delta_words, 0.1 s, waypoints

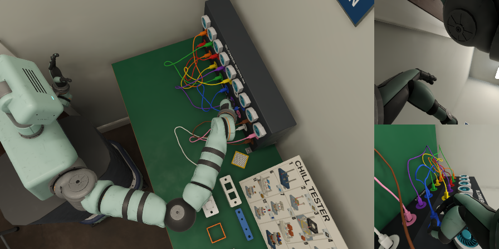R 180 941 371, 62 76 20, -31 0 95, 3, tips 14 28 91, 15 48 93, 6 38 53. L -476 892 517, 72 -69 -10, 43 54 -72, 81, tips 13 10 103, 18 -89 104, 3 -90 105. Base. Camera 1875, 0 95 31, 100 0 0

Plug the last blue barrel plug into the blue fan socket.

R right 9 down 3 away 5 tipnear 3 tipleft 8 close 3t503524484i506476480m500500500 L away 1 tipaway 0t500500500i500500500m500500500 B500500500
